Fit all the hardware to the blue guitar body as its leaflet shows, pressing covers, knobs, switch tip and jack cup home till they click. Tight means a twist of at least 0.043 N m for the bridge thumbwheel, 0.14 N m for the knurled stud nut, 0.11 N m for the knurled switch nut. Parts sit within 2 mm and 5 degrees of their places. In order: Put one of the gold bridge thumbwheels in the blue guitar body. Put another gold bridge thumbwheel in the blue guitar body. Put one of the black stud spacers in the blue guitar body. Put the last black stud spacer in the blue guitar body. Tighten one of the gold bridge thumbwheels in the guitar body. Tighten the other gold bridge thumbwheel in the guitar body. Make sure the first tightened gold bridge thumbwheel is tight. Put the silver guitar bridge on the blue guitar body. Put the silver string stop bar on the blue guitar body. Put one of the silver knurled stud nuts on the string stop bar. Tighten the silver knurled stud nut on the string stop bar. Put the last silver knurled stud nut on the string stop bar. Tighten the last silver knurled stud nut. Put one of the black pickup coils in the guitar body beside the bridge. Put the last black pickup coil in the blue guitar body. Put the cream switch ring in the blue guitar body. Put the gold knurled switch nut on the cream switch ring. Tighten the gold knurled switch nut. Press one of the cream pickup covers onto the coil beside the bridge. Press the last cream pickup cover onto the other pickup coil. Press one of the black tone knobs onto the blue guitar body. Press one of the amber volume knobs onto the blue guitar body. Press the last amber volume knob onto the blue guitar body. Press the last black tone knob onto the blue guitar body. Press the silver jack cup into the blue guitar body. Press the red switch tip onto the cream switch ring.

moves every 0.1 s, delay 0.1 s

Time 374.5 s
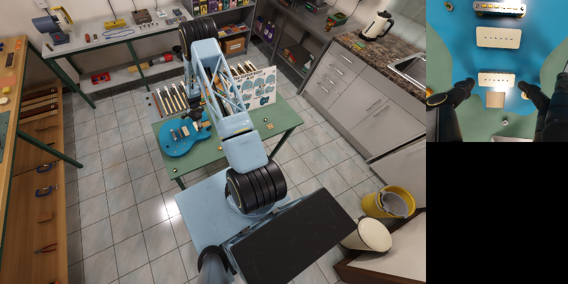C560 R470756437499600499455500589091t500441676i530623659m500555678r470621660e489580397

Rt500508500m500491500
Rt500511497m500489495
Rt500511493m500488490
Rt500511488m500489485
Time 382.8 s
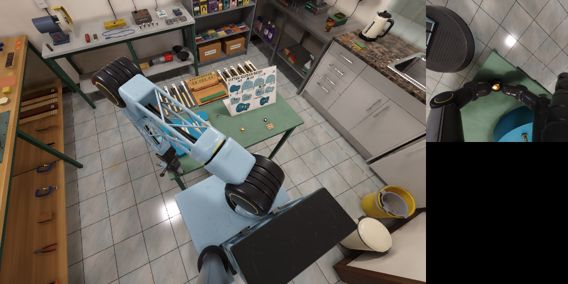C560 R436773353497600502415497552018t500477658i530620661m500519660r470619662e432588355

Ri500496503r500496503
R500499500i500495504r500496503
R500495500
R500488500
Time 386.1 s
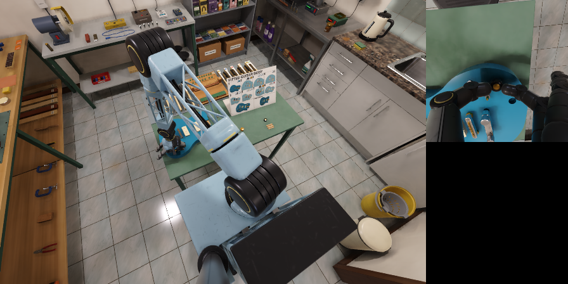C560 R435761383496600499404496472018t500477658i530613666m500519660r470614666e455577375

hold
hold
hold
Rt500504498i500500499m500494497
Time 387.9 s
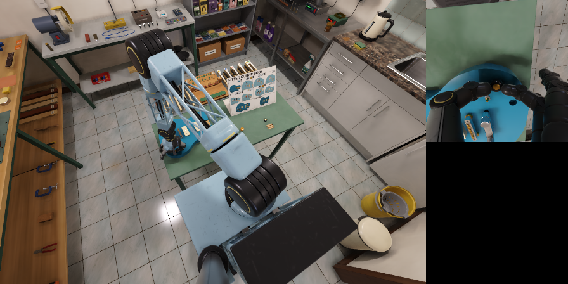C560 R435761383496600499404496472017t500478658i530595676m500518660r470594676e455578375

hold
hold
R500500500
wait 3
Rt500506497m500491495
Rt500501499m500498499
Rt500499500m500501500
hold
Rt500498500m500502500
Rt500498500m500502500
Rt500497500i500507497m500504500r500507497
Rt500499500i500517491r500517491
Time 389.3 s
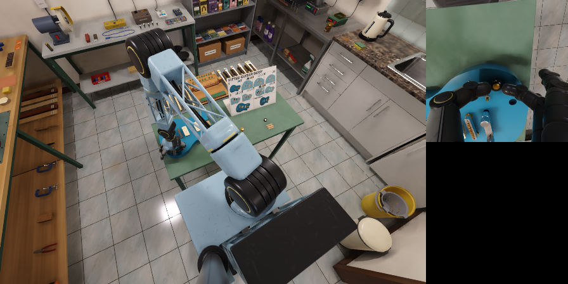C560 R435761383496600499404496472021t500476658i530595676m500520661r470594676e455578376

Ri500517490r500517491
Ri500516490r500516490
Ri500513490m500500499r500514490
Ri500511491r500510492
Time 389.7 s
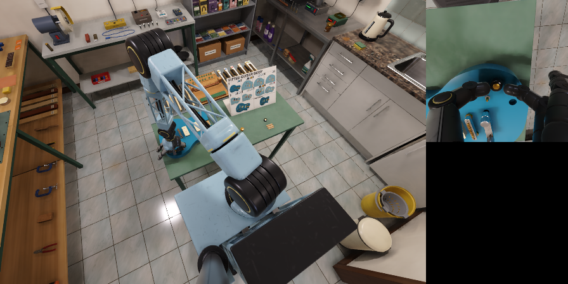C560 R435761383496600499404496472024t500475658i530615665m500523661r470614666e455578376

Ri500505496r500508493
Ri500507494
Ri500505496r500503497
R500498500i500503497
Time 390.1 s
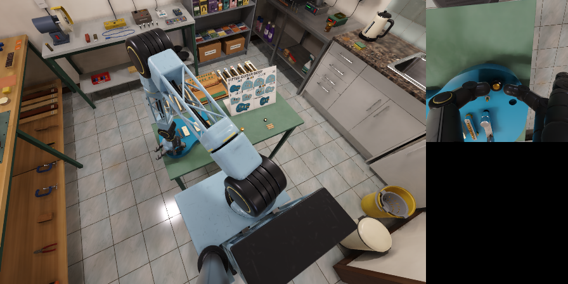C560 R435761383496600499404496472024t500475658i530622659m500523660r470623658e455578376

R500493500
R506488500t500499500i500502498m500502500
R519485502i500504496
R535486505m500501500
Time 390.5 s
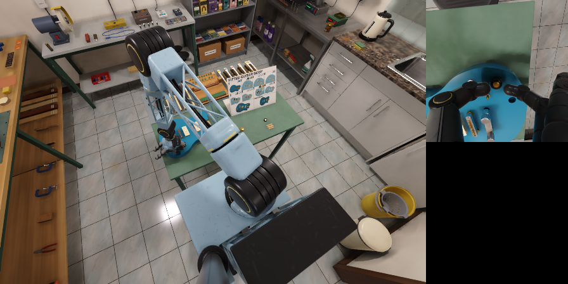C560 R436758383496600499404496472025t500475658i530621660m500523660r470624657e457574376

R550490508500499500500
R561495509i500503497
R565498510
R566501510499499499500
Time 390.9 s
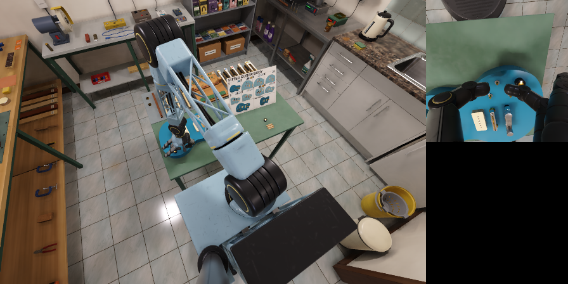C560 R457754386496600500404496471026t500474658i530621660m500524660r470624657e468569381

R567503510
R566504510i500503497
R566506510500499500500
R565510509
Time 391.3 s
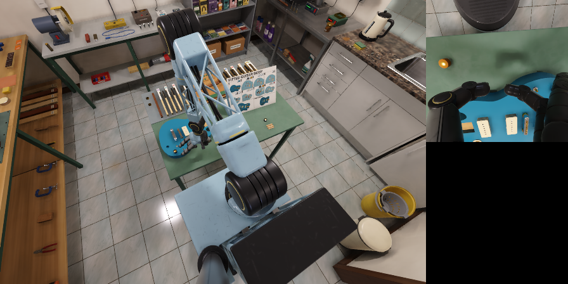C560 R484756391496600499405496470026t500474658i530620661m500524660r470624657e482571391

R564515509500499499500i500503497
R557519509
R542523507i500503497
R527524504i500503497
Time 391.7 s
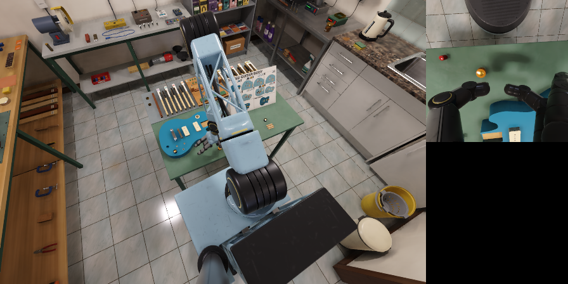C560 R508762394496600499405496468026t500474658i530619662m500524660r470624657e495580399

R512521502i500503497
R504514501i500503497
hold
R499501500i500505496
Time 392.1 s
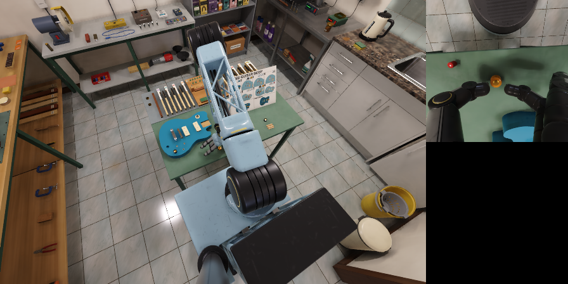C560 R513770395497600498405496468026t500474658i530616664m500524660r470624657e495587402

hold
hold
R500501500i500505496
R500502500i500504496
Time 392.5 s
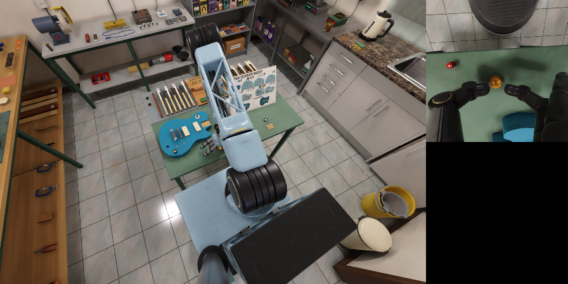C560 R513770395497600499405496468026t500474658i530621661m500524660r470624657e494587401

R500504500
R499504500i500504496
R500504499
R500504500
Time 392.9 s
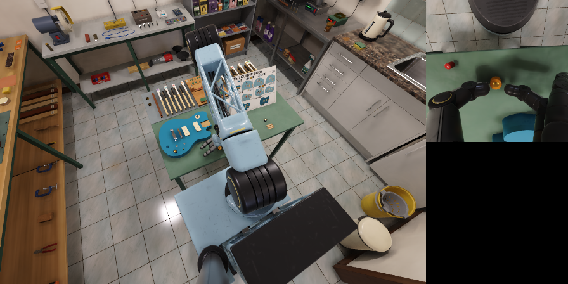C560 R513771395497600499405496468026t500474658i530621661m500524660r470624657e493589402

R500504500
R500503500
hold
hold
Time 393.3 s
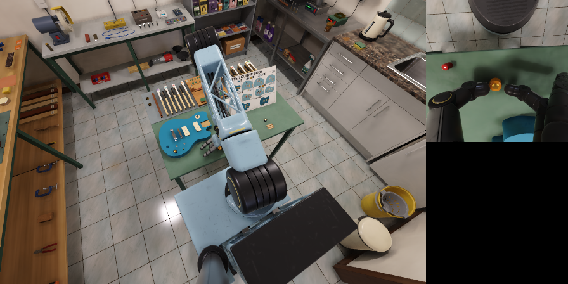C560 R513773395497600499405496468026t500474658i530621660m500524660r470624657e493590402

Rt500501500i500503497m500499500
Rt500505500m500496500
Rm500495500
Ri500504496m500495500
Rt500503500m500495500
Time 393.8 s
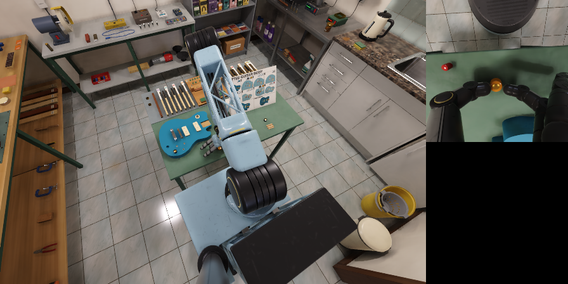C560 R513773395497600499405496468019t500478658i530620661m500520660r470624657e493590402

Rt500499500m500499500
Rt500500499i500503497m500498499r500498502
R500501500i500501499r500495505
Rt500501499i500500499m500497499r500494505
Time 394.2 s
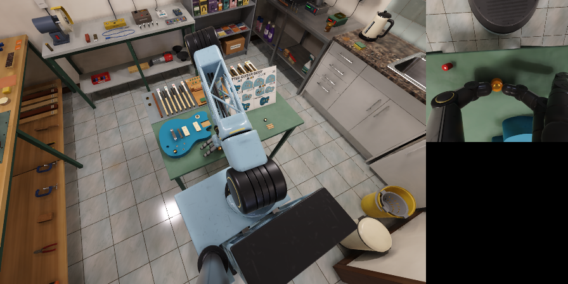C560 R513773395497600499405496468018t500478658i530619662m500519660r470624658e493590402

Ri500500499r500493505
Ri500501499r500497503
Rr500496503
Rr500496503
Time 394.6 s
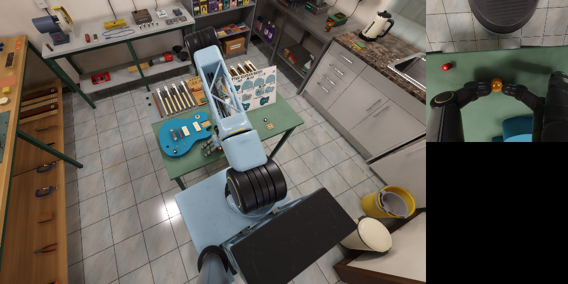C560 R513773395497600499405496468017t500478658i530614666m500519660r470618663e493590402

hold
R500496500
R499490500
R495479499500498500500
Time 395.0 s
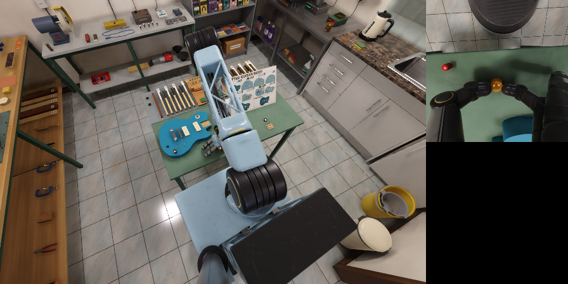C560 R513772395497600499405496468017t500478658i530614666m500519660r470613666e493588401

R489470498500496500500
R472468497500490500500
R454471495500483500500
R440478493499478500500
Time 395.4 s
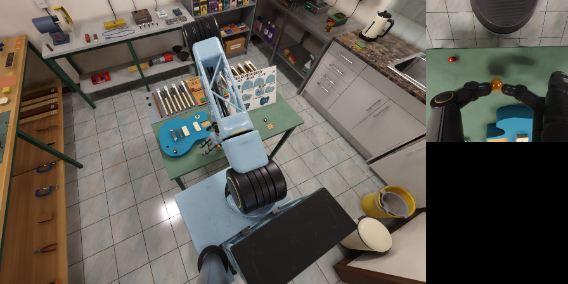C560 R505760394497600499409496459017t500478658i530614666m500519660r470613666e488575395

R435484493499477500500
R434489494500476500500
R434492494500476500500
R433496493500476500500
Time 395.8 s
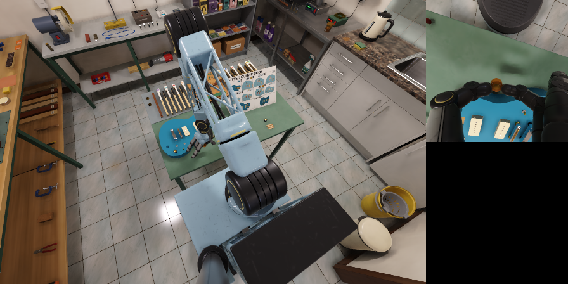C560 R479754391497600497427496431017t500478658i530614666m500519660r470613666e477569387

R435499493500477500500
R444503494499480501500
R454507495499483501500
R471510498500489501500
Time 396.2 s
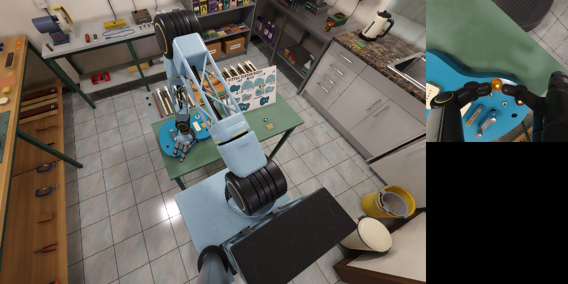C560 R455754388499600496452496413017t500478658i530614666m500519660r470613666e477572388

R485511499500495501500
R495508499
R500503500
hold
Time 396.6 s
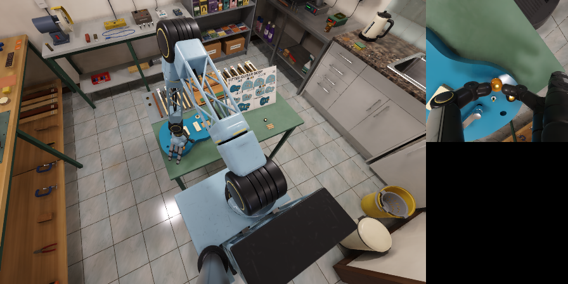C560 R449758388499600496458496409017t500478658i530614666m500519660r470613666e474575388

hold
hold
hold
R501501501
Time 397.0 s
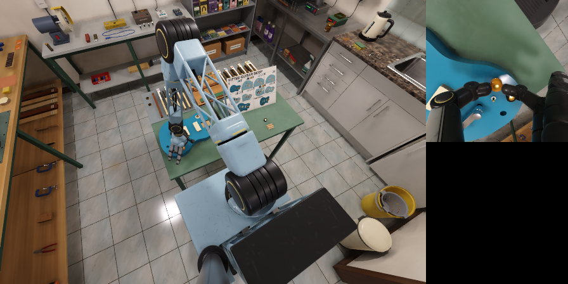C560 R449758388498600496458496409017t500478658i530614666m500519660r470613666e474575388

R500502501
R500503501
R500503500
hold
